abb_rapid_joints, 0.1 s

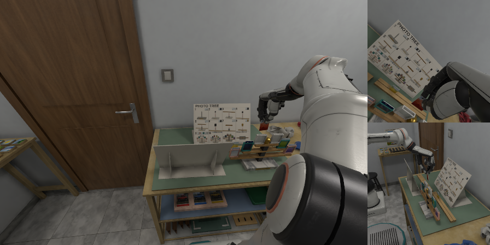R joints 42 -4 89 3 69 -68, 521 -312 320, 6 -18 -98, 100 -2 7, 0, tips 21 56 176, 33 75 178, 8 73 178, -14 60 80, -31 60 72. Torso joints 387. Base. Camera 29 148 635, 84 -8 -53, -9 -100 0
MoveAbsJ [42.3,-4.0,88.6,2.9,69.0,-68.3], vmax, fine, tool0;
g_MoveTo 0.0;
Set_thumb [21.2,56.4,175.8];
Set_index [33.1,74.5,177.6];
Set_middle [8.4,73.4,177.8];
Set_ring [-14.1,60.3,80.0];
Set_little [-31.1,59.7,72.2];
Set_torso [387.2];
Set_base [0.0,0.0,0.0];

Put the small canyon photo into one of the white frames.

MoveAbsJ [41.9,-4.7,89.5,2.2,69.5,-67.9], vmax, fine, tool0;
Set_thumb [22.5,73.4,169.8];
Set_index [31.6,67.2,174.9];
Set_middle [8.2,65.8,173.6];
Set_ring [-14.3,60.6,79.8];
Set_little [-30.6,59.7,72.0];
